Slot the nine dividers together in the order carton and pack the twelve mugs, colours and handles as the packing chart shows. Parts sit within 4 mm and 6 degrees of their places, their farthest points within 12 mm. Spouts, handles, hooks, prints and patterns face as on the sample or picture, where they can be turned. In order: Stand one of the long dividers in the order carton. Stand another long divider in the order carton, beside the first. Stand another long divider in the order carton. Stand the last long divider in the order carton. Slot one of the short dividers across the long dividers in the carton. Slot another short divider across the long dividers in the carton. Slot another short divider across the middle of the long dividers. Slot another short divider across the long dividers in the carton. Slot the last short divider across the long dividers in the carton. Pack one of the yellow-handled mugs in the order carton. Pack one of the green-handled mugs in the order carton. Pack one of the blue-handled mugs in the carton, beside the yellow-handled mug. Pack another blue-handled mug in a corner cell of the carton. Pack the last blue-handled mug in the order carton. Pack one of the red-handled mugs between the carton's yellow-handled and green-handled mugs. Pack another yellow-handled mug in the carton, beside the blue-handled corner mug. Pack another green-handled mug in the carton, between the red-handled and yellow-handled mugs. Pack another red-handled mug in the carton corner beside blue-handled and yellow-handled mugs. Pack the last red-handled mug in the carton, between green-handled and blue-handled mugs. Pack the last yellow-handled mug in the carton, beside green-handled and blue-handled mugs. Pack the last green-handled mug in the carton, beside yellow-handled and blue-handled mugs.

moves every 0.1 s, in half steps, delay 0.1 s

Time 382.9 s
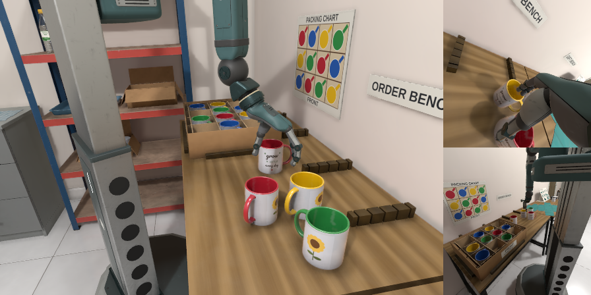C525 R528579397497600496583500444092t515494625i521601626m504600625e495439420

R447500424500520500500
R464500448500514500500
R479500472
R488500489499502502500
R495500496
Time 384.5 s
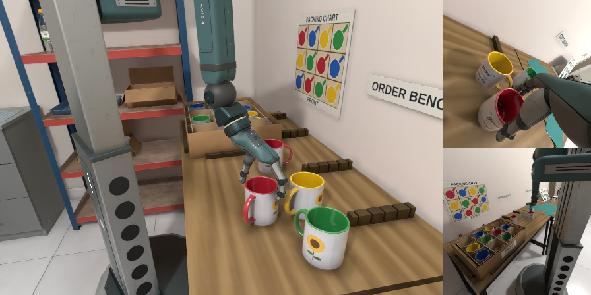C525 R520591385496600496576500435092t515494625i521601626m504600625e489451412

Rt500505500i500495500m500494500
Rt500511500i500488500m500488500
Rt500511500m500488500
Rt500510500i501490500m500495500
Rt500499500i500501500m501500500
Rt501515501i500492501m500496500
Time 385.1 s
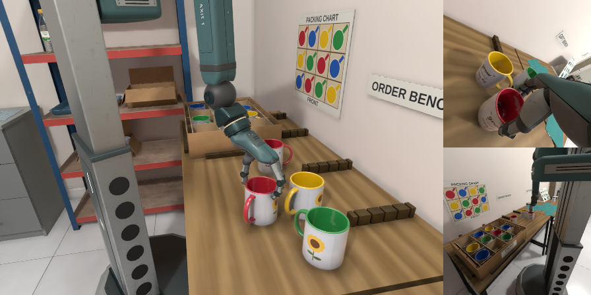C525 R520591385496600496576500435075t515501624i521592625m504589625e489451412

Rt502531498i499482500m500490499
Rt502542494i499473498m500486498
Ri499473498
Rt502540494i499471498m501485498
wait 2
R502492501m500486498
R500480500
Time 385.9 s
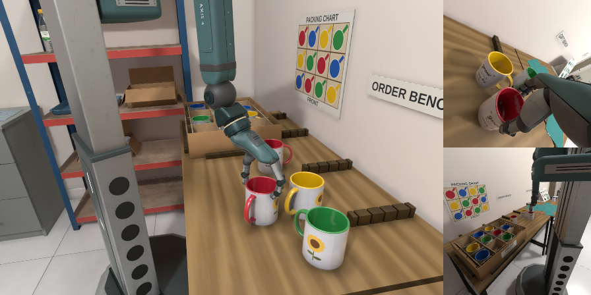C525 R520591385496600496576500435071t515504625i521591626m504588625e489451412

R500454500
R500430500
R500412500
R500404500
R500410500
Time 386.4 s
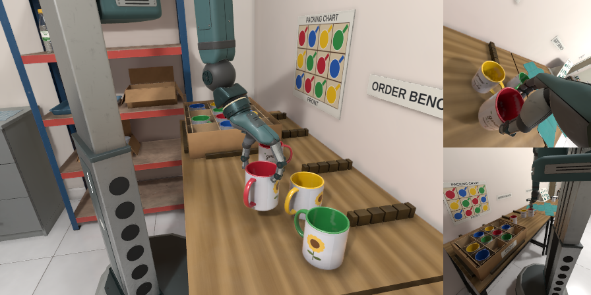C525 R520577385496600496576500435071t515504625i521591626m503588625e488437413

R503424502500500500500
R508450513500498500500
R515474531500494500500
R526490559500486500500
R534496582500480500500
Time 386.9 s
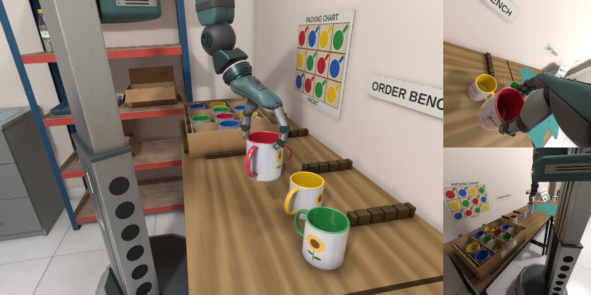C525 R522560390497600496578500438071t515504625i520591626m503588625e489420419

R536498596500478500500
R534498602500476500500
R527496605500476500500
R523496607502476501500
R519498606502476501500
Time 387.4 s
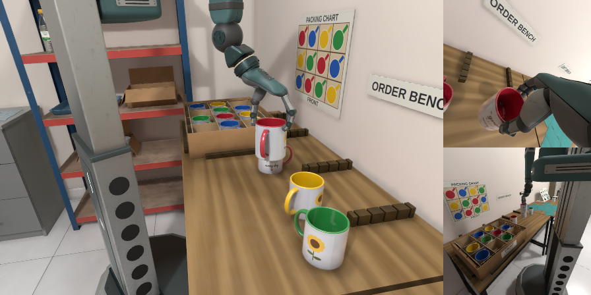C525 R530560416497600494590500457071t515504625i520591626m503588625e498419433

R513498604500476500500
R507498605500476500500
R501498603501476498500
R495496601500476500500
R492496598502476501500
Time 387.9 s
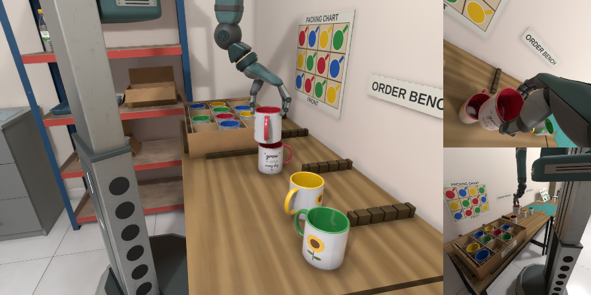C525 R532560441499600494597500476071t515504625i520591626m503588625e504419447

R487496598500476500500
R483498594500476500500
R480498585500478500500
R479498572502482501500
R485498551502488501500
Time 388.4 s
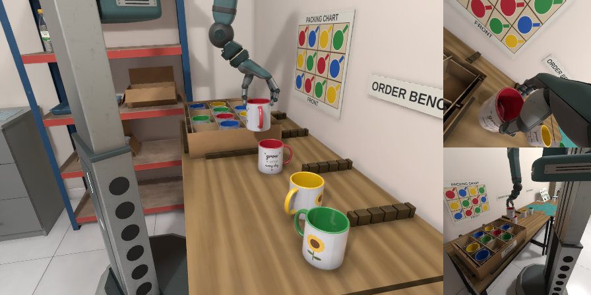C525 R527559465500600493600500499071t515504625i520591626m503588625e508419464

R493498527501494498500
R496498512
hold
hold
hold
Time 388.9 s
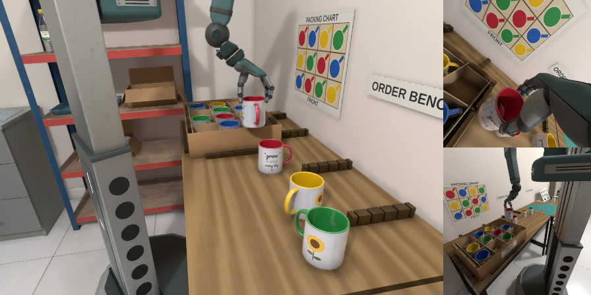C525 R525559472500600494600500505071t515504625i520591626m503588625e508419470

hold
B501500500
B504500497
B508500493
R502498501 B508500491
hold
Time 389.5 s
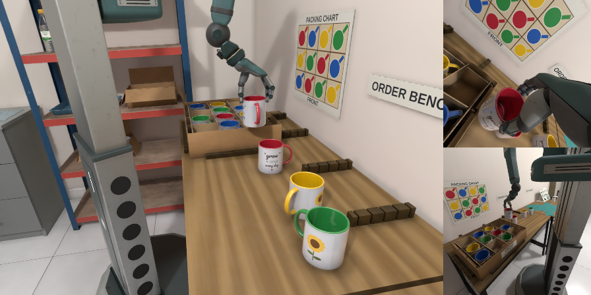C525 R526559473500600494600500505071t515504625i520591626m503588625e510419471

hold
R497496498500500500500
hold
hold
hold
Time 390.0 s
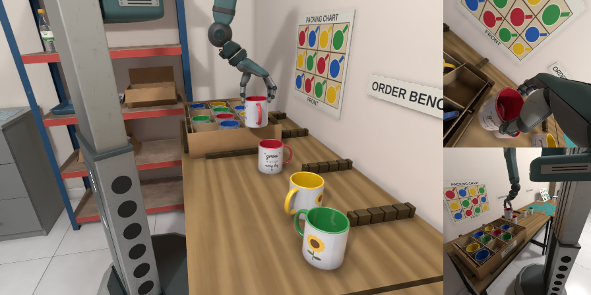C525 R527559472500600494600500503071t515504625i520591626m503588625e511419470

hold
hold
hold
hold
R504498505500498500500
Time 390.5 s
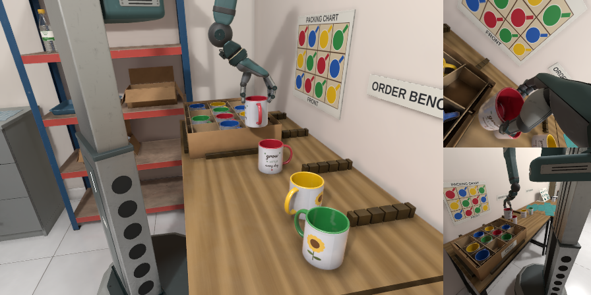C525 R527559473500600494600500503071t515504625i520591626m503588625e511419470

R505498514500496500500
R513498532500492500500
R524498552500486500500
R527498567500482500500
R526498579500480500500
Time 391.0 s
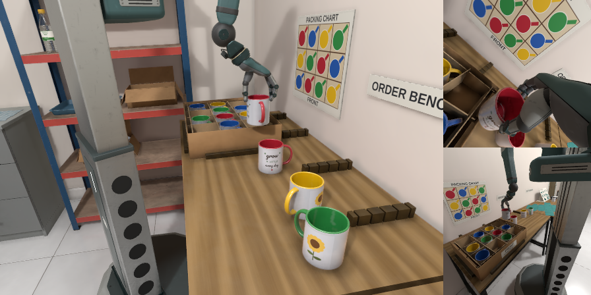C525 R531559481500600494599500512071t515504625i520591626m503588625e510419479

R524498585500478500500t501540493m501486498
R520498587500478500500
R516498589501480498500
R511498593503480500500
R507500595502478501500
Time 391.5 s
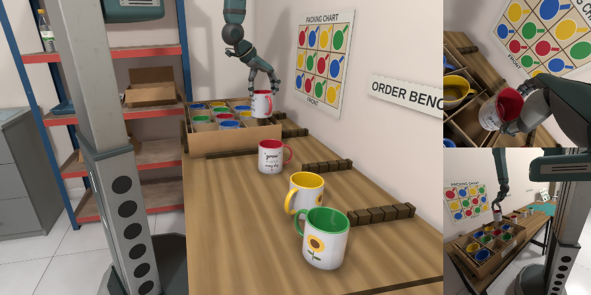C525 R537560504501600495595500531071t514504625i521591626m504588625e508419495

R504500595500478500500
R499498596501478498500
R495498598503478500500
R489498599502480501500
R483498600502478501500
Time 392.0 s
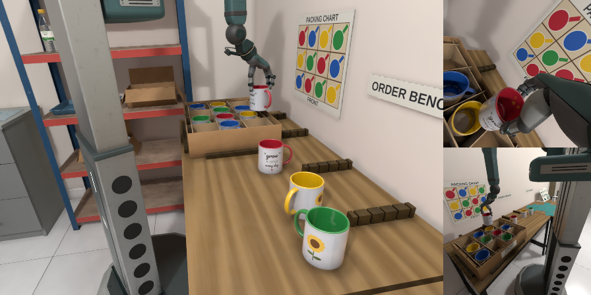C525 R537560527502600495587500549071t514504625i521591626m504588625e503420508

R481498600500478500500
R476498599500478500500t504540494
R469498602503480500500
R465498601503480500500
R459498599500478500500
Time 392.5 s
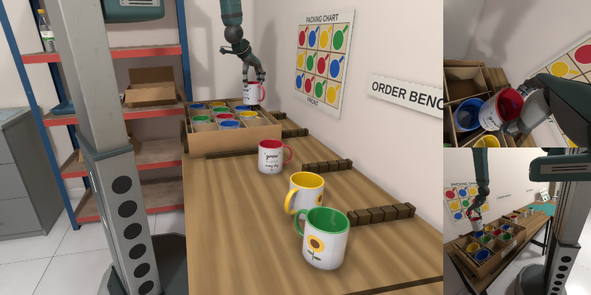C525 R531560554503600496576501565071t514504625i521591626m504588625e495421522

R456498597500478500500
R455498588502482501500
R457498578502484501500
R469498552502488501500
R483498527
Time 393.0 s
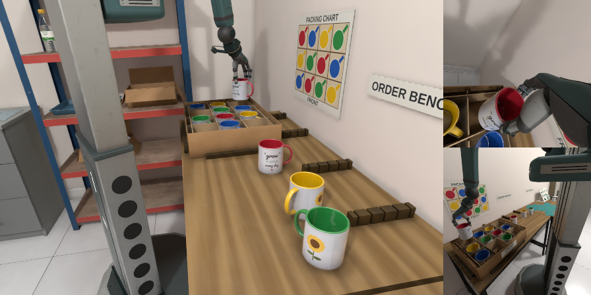C525 R520561578503600496562501578071t515504625i521591626m504588625e485424534

R492498511
hold
hold
hold
R498510499501498498500
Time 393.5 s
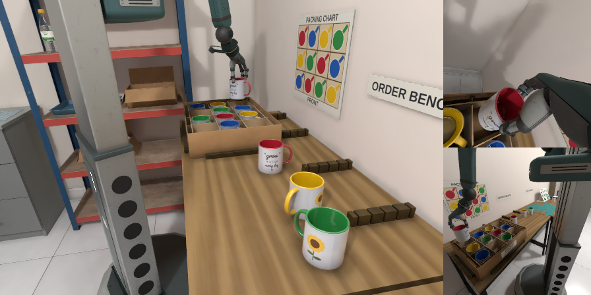C525 R518561582503600497561501580071t515504625i521591626m504588625e484424536

R498524496
R500530497501498498500
R500530500
R500544500
R498562499
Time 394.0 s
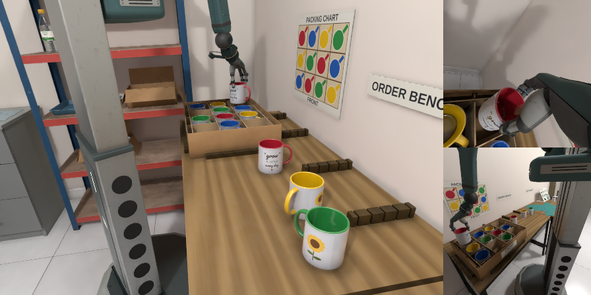C525 R518567581504600497560500580071t515504625i521591626m504588625e484430537

R500570500500500500500
R500568500
R500556500
R498542499
R498528499
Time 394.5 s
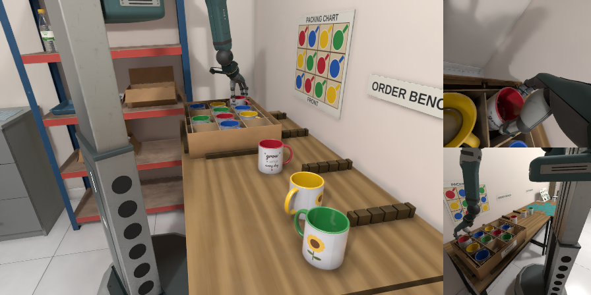C525 R518585581504600497560500580071t515504625i521591626m504588625e486447539

R500518500
hold
hold
hold
hold
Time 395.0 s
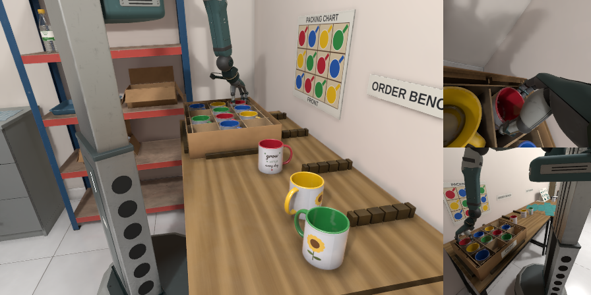C525 R518590581504600497560500580071t515504625i521591626m504588625e486452539

R500500500t501521499i499486500m501493499
Rt500501500i500499500m500499500
Rt500498500i500502500m500502500
Rt500496500i500504500m500504500
Rt500494500i500507500m500509500
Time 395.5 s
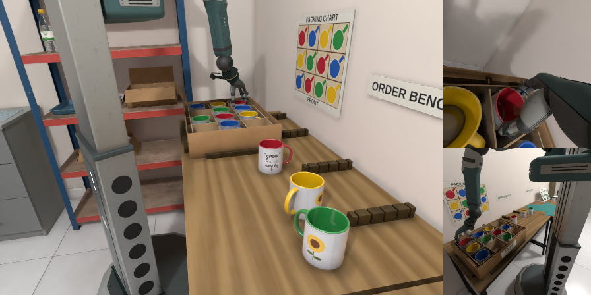C525 R518590581504600497560500580075t515501624i521592626m504589625e486452539

Ri500506500
Rt500498500i500501500m500505500
hold
hold
hold
R498480499
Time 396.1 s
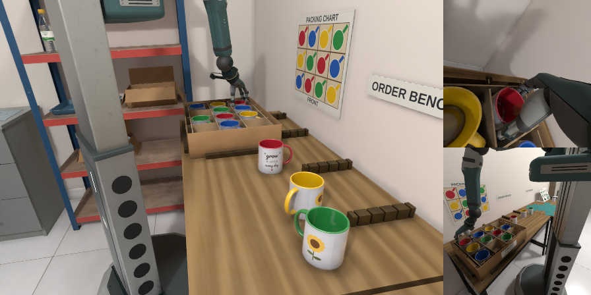C525 R518590581504600497560500580086t515496624i521597626m504598626e486452539

R500460497t500497500i500503500m500503500
R505444494500502500500
R508438486502506501500
R519456464503514502500
R530484440506524505500
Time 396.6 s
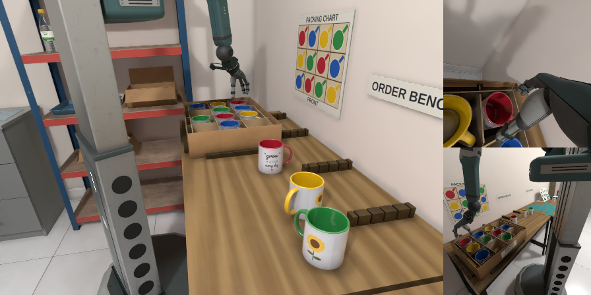C525 R519577579504600498562499578092t515493624i521600626m504600626e486441538

R537498420509530504500
R538498411510534503500
R535498406512534504500
R530498405511534506500
R526500405509534504500
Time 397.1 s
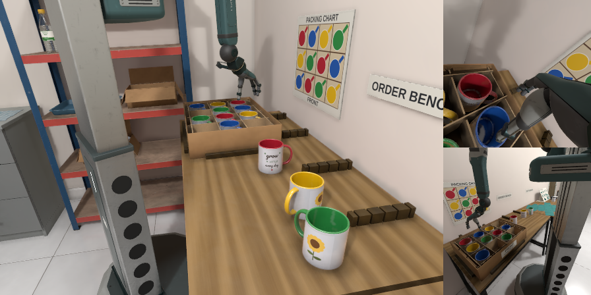C525 R528576557500600507583496556092t515493624i521600626m504600626e496438528

R523500405510534503500
R517500406513536502500
R512500407513534502500
R509500407512534501500
R506498408512534501500
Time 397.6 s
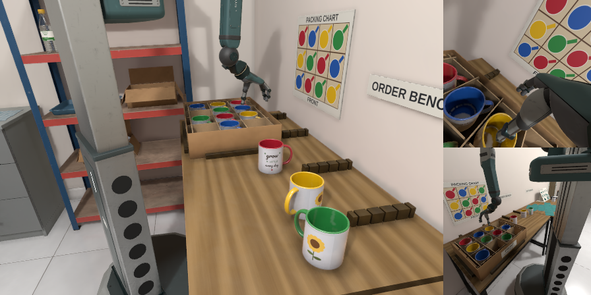C525 R533576530502598520597493522092t515493624i521600626m504600626e507439511

R501498408512534501500
R495500412512534501500
R493500412513534500500
R489500414513534500500
R485500416513534500500
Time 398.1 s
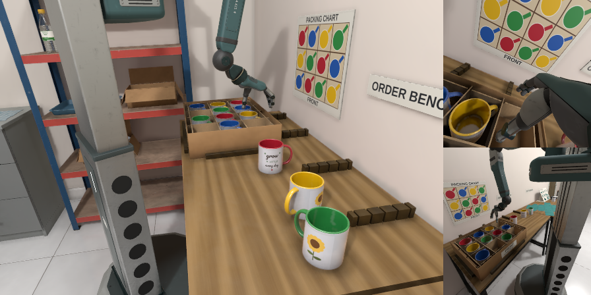C525 R532575510509595529599493492092t515493624i521600626m504600626e512441498

R484500418512534497500
R478500419512534497500
R474500424512534497500
R472500427512534497500
R469500427512534497500
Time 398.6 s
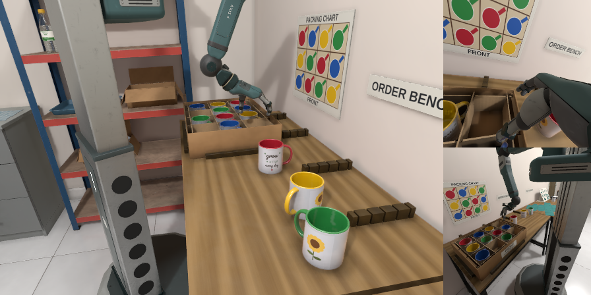C525 R527575489521591537592494460092t515493624i521600626m504600626e515446482

R467500431512534497500
R463500433512532497500
R460500436512532494500
R460500440512532494500
R459500447512530494500
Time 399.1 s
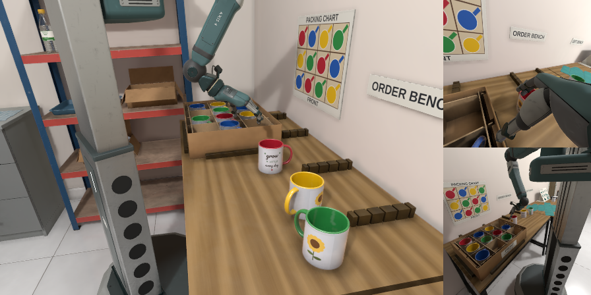C525 R518575471537585538574498433092t515493624i521600626m504600626e515453464

R463500455509526494500
R475500469505518496500
R486500485504510498500
R495500494
hold
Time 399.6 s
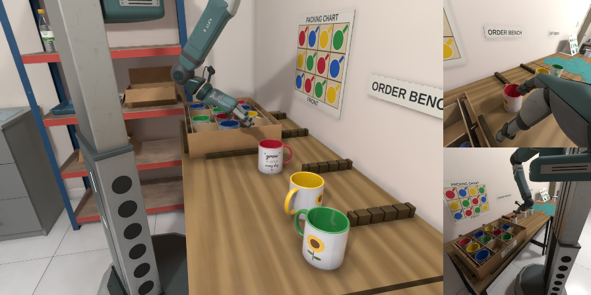C525 R512574462547581536561500421092t515493624i521600626m504600626e513458453

hold
hold
B503500505
B512500518
B523501536
R504502505 B532501550
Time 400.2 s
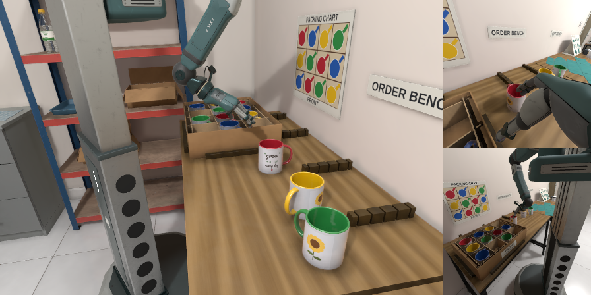C525 R515574470544581539566500425092t515493624i521600626m504600626e517458461

B537502556
B536502556
B531501548
B521501532
B510500515
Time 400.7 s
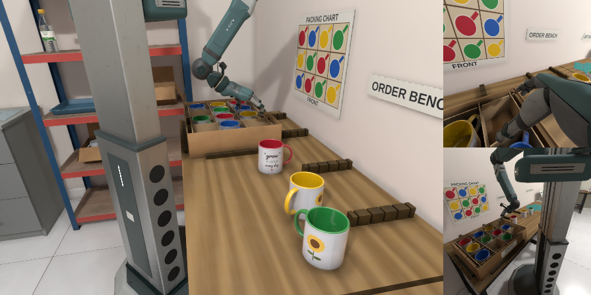C525 R526574501536581546578500438092t515493624i521600626m504600626e529458491

R498498496 B503500498
B503500484
B506500472
R503502502 B509500460
B512500450
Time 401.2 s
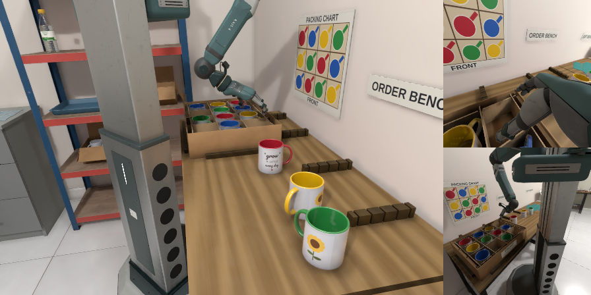C525 R529574496540581543574500433092t515493624i521600626m504600626e531458487

R500500497500500500500 B514499441
B515499433
B516499428
B518499425
B518499423
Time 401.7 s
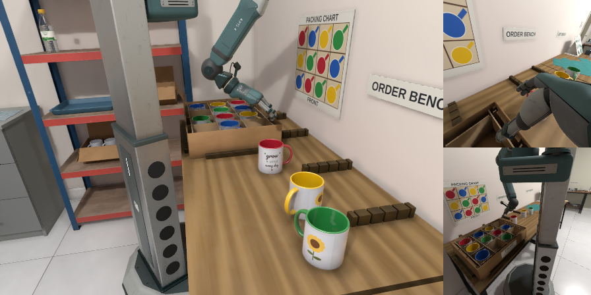C525 R535574480548581533557500418092t515493624i521600626m504600626e535458472

B518499422
B517499425
B517499430
B515499436
B513499444
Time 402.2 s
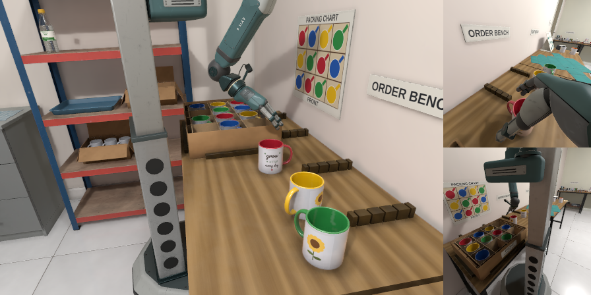C525 R538574459556581519532500405092t515493624i521600626m504600626e536458451

B511499454
B508499465
B505500477
B503500490
R499500502
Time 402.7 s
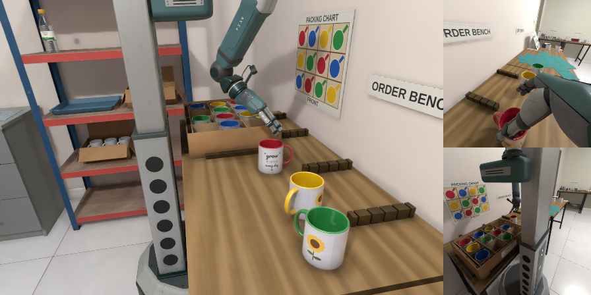C525 R537574448558581511518500402092t515493624i521600626m504600626e533458439

hold
hold
hold
R498522499
R498542496500502500500
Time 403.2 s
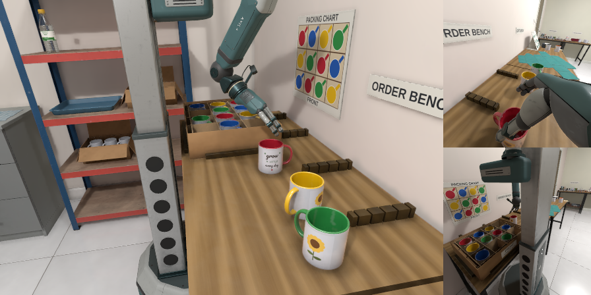C525 R537575448558581511519500402092t515493624i521600626m504600626e533459439

R498530496
hold
hold
R500500500
R500504500
R500520500
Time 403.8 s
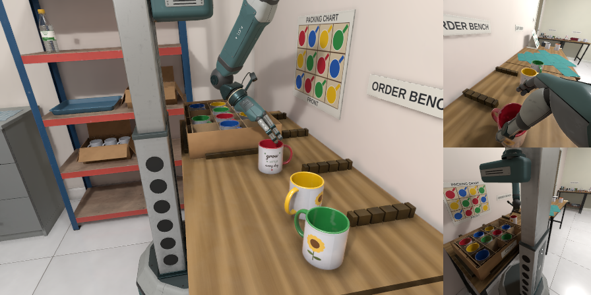C525 R537580448558581511518500402092t515493624i521600626m504600626e532464439

R500536500500502497500
R500540500
R499538502
R499530502
R500522500
